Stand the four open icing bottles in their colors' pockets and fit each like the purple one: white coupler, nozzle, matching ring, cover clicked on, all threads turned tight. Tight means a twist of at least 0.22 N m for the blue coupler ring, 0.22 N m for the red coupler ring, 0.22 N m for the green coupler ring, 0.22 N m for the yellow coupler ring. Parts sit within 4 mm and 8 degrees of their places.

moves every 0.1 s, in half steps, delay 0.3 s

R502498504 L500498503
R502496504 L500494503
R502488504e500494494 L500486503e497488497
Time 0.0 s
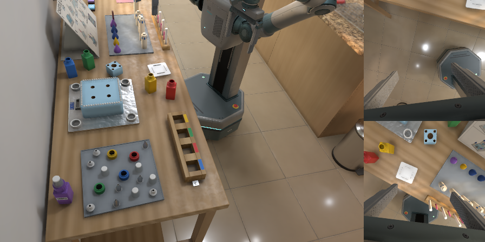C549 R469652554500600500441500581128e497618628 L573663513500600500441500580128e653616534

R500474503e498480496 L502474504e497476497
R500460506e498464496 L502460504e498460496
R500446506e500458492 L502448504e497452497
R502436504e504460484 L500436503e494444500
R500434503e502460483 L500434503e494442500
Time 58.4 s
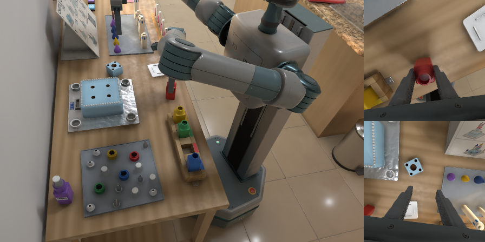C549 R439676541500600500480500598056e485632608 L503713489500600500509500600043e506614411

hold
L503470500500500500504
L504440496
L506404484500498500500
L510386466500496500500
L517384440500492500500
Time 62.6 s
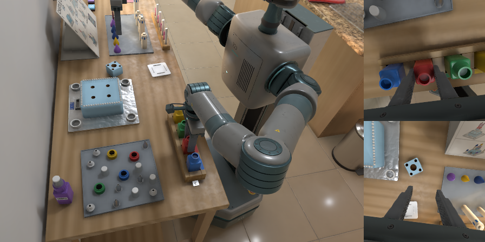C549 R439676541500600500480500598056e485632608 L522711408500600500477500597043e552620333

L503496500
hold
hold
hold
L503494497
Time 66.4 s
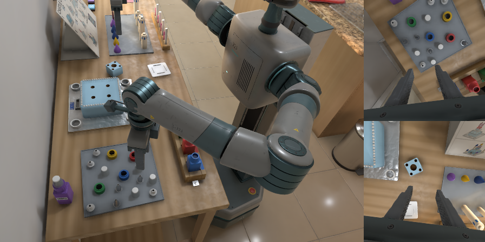C549 R439676541500600500480500598056e485632608 L484679368499600500516500599039e560614330

L522584488500546500500
L515586492500548500500
L513584495500546500500
L507576498500542500500
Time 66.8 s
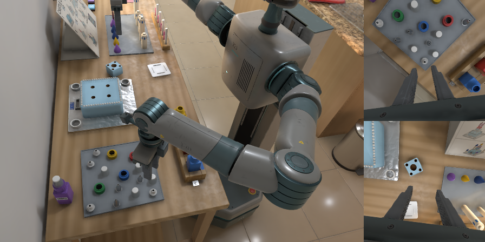C549 R439676541500600500480500598056e485632608 L490692364500600500542500591034e565621325

L504566498500536500500
L503542500500524500500
L503520500
hold
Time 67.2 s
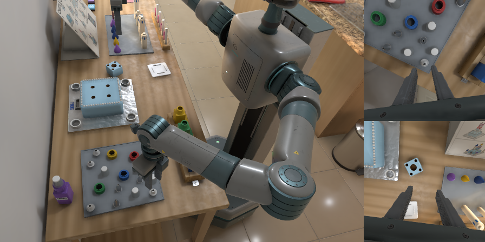C549 R439676541500600500480500598056e485632608 L491706364500600500565500576034e566630323

hold
hold
L503510500499512501497
L501524501499524501500e497506500
L501534501500534500500
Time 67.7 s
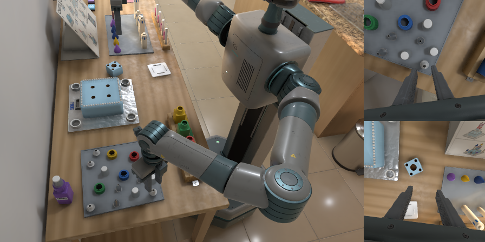C549 R439676541500600500480500598056e485632608 L491710364500600500570500571034e566633323

L501536501501536501500
L503536500501530501500
L503536500501522501500
L503534500500512500500
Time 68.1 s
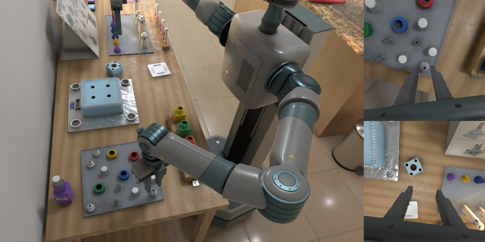C549 R439676541500600500480500598056e485632608 L491714364500600500579500561031e565634323

L501530499
L501520499
hold
hold
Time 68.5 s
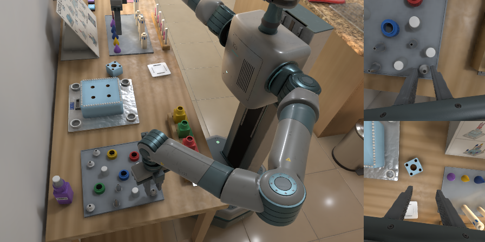C549 R439676541500600500480500598056e485632608 L491721364500600500586500550031e564638323

L503498500500500500469
hold
L503498500
hold
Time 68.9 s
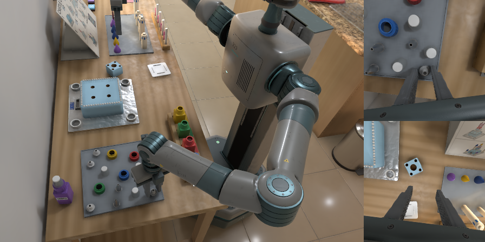C549 R439676541500600500480500598056e485632608 L491722364500600500586500550029e564639323

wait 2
L503472500
L504442501
L505406510500508500500
L509386525500516500500e502438507
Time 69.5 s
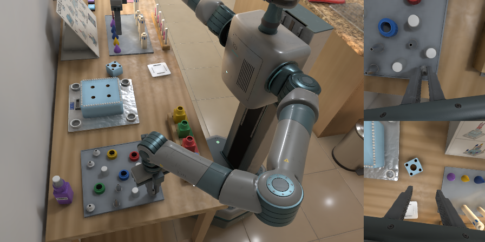C549 R439676541500600500480500598056e485632608 L491722364500600500586500550014e564639323

L515382549500524500500
L521388571500528500500
L526406592500530500500
L531422605501530499500
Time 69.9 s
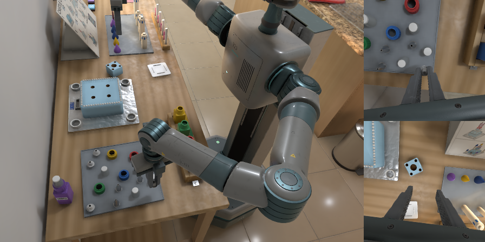C549 R439676541500600500480500598056e485632608 L492707366500600500589500546014e565633323

L533438618501530499500
L536452623501530499500e449456540
L538464630501532499500e441460546
L538472630501532499500
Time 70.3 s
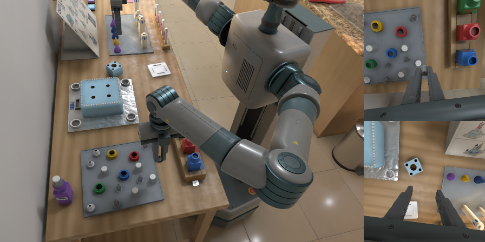C549 R439676541500600500480500598056e485632608 L496691382500600500596501530014e562623326

L538480633501532499500
L539486631501530499500
L538490633501530501500
L538494633503530500500e422476578
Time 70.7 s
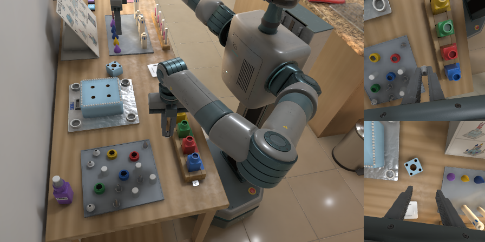C549 R439676541500600500480500598056e485632608 L502685406500600499600500509014e550614336

L538496633503532500500
L538498627501530499500
L533498609500526500500
L526500584501520501500
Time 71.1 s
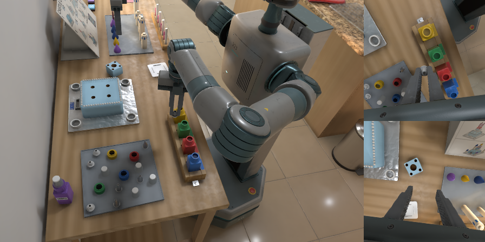C549 R439676541500600500480500598056e485632608 L508684426500600500600500494014e540611346

L518500552503512500500
L511498524503506500500
L506498505
hold
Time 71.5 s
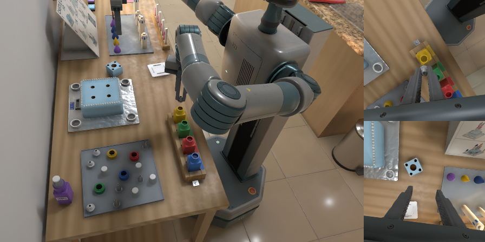C549 R439676541500600500480500598056e485632608 L513684445500600500598500478014e527607362

hold
hold
L503520503
L503542506
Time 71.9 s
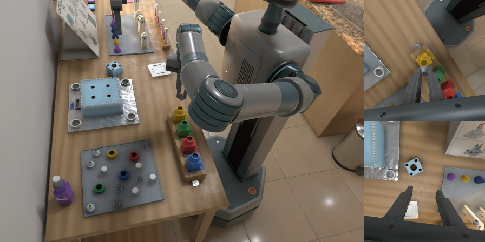C549 R439676541500600500480500598056e485632608 L513684446500600500597500477014e527607362

L503556506
L500554503
L501546501e487526505
L503540500
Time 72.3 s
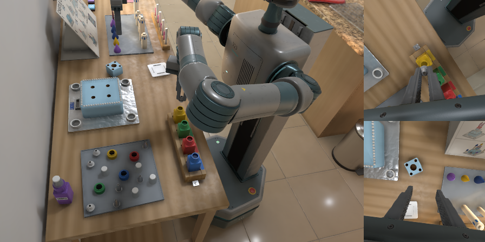C549 R439676541500600500480500598056e485632608 L513688447500600500597500477014e525609363

L504536498
L504532498
L503522500
L503510500
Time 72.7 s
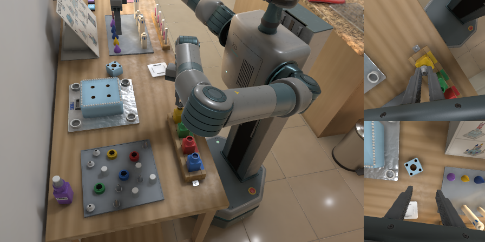C549 R439676541500600500480500598056e485632608 L513697447500600500597500477014e523615364

hold
hold
L503500500500500500513
L501498499
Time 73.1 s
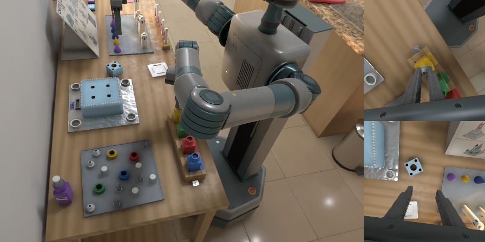C549 R439676541500600500480500598056e485632608 L513699447500600500597500477014e522617364

hold
L501496499
hold
L503494500
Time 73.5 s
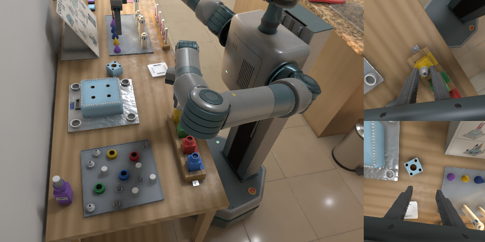C549 R439676541500600500480500598056e485632608 L513700447500600500597500477027e522617364

L501472499
L497452494500502500500
L478450474500510500500
L456466451500522500504
L439484433500532500500
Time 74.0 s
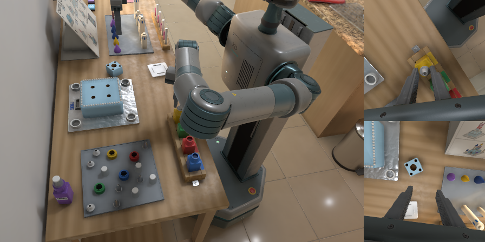C549 R439676541500600500480500598056e485632608 L513698447500600500597500477027e522616364

L432496426501540501500e528530449
L430500425501544501500e526528454
L432500426499546501505
L433504428499548501500
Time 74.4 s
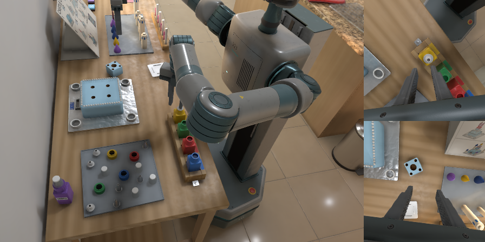C549 R439676541500600500480500598056e485632608 L506692441501600500595499468031e526615358

L433510428499548501500
L435522429499548501500
L439536433499546501500
L450556445499546501500
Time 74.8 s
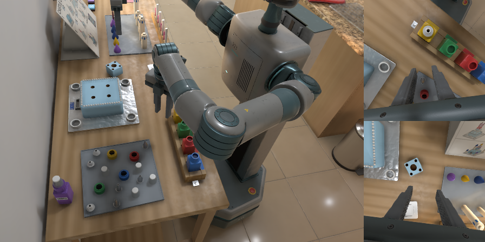C549 R439676541500600500480500598056e485632608 L494692428501600501583500444036e530620351

L460570458500546503500
L476574473500542503500e497548494
L489566485500534503500
L497544494499522501500
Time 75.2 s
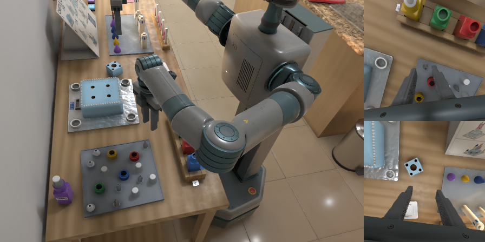C549 R439676541500600500480500598056e485632608 L483698417501600500564499423036e532628347

L501520499
hold
hold
hold
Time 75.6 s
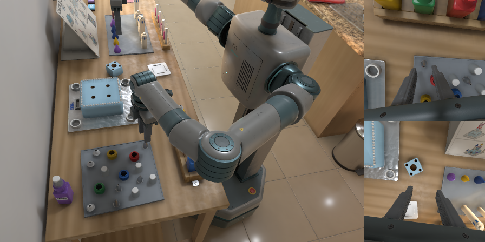C549 R439676541500600500480500598056e485632608 L480709414500600500547500412036e532635346

L503520503500514500497
L503542506500528500500
L504560504500530500500
L503564503501524501500
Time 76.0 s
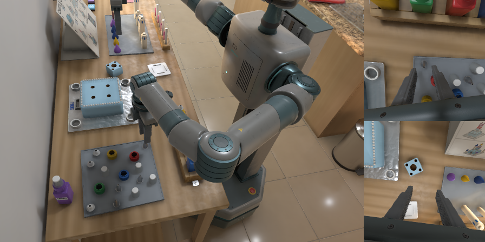C549 R439676541500600500480500598056e485632608 L480711414500600500544500410033e531636346

L503556500
L504546498
L501526499500502500500
L503512500
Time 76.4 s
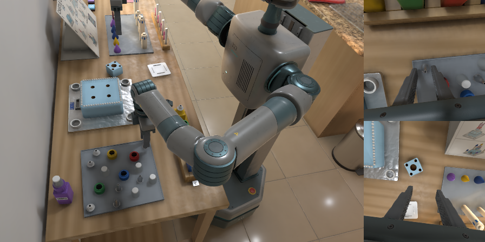C549 R439676541500600500480500598056e485632608 L480720415500600500531500405033e530641347

hold
L503498500500500500467
hold
hold
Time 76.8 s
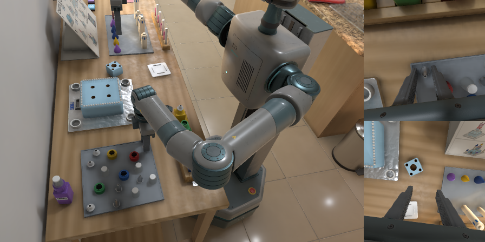C549 R439676541500600500480500598056e485632608 L480725414500600500529500404033e530645347

hold
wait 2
L501474499
L503448500500498500500
L503426500500490500500
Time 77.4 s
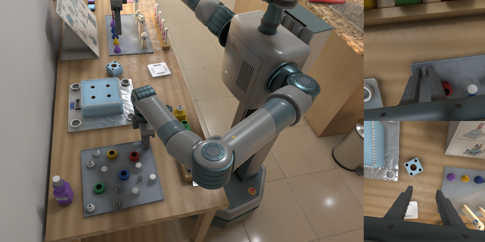C549 R439676541500600500480500598056e485632608 L480725414501600500529500404019e530645347

L507424504500482500500e503452500
L507426504500470500500e502448504
L512432508500462500500e502454504
L515436511500456500500e502460504
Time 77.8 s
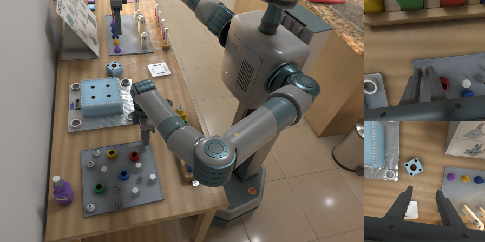C549 R439676541500600500480500598056e485632608 L480715415500600500533500406019e531639347

L518438513500454500500e502464504
L522440518500454500500e500458508
L525444520500454500500
L529448524500454500500
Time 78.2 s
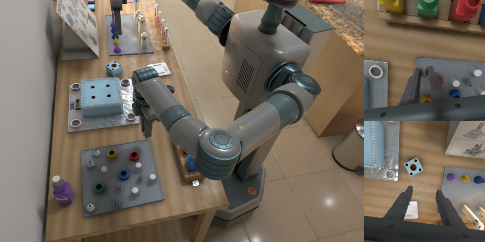C549 R439676541500600500480500598056e485632608 L482704416500600500555500416019e531632347

L534452528500452500500
L537458534500452500500
L538462535501454499500
L541468538501454499500
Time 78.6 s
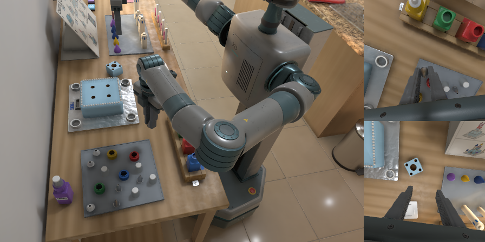C549 R439676541500600500480500598056e485632608 L485696420500600500573500432019e532626348

L543472539501454499500
L546476542500454500500
L548480542500454500500e494466521
L547484543500454500500e493464526
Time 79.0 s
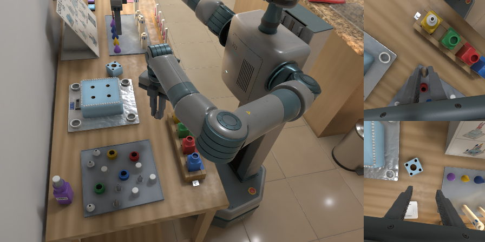C549 R439676541500600500480500598056e485632608 L492690426500600500589500454019e531620350

L548490542500454500500e493466526
L547492543501452499500
L547496543501452499500
L549496545501454499500
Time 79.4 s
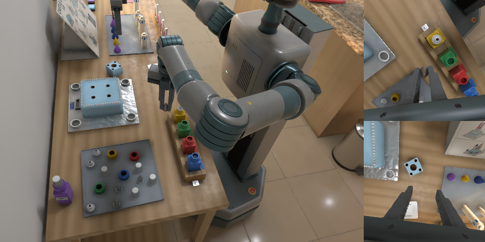C549 R439676541500600500480500598056e485632608 L499687433500600500598500480019e531614354

L550498543500454500500
L547498541500456500500
L540498537500460500500
L528500523501474499500
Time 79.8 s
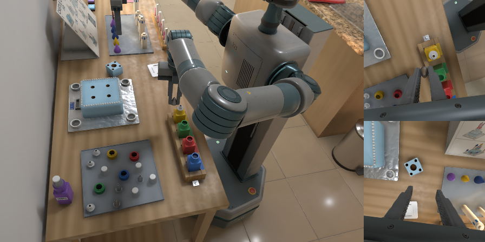C549 R439676541500600500480500598056e485632608 L507686441500600500600500508019e529609359

L516500512
hold
hold
hold
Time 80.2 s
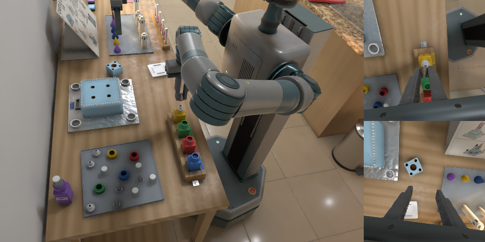C549 R439676541500600500480500598056e485632608 L513686447500600500596500529019e527604364

hold
L503520500
L503542500
L503556500e482530505
L503554500
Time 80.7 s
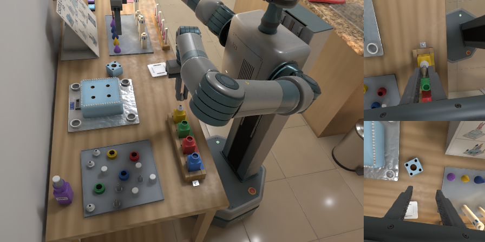C549 R439676541500600500480500598056e485632608 L513686447500600500596500529019e527605364

L503548500
L504542498
L503536500
L503536500
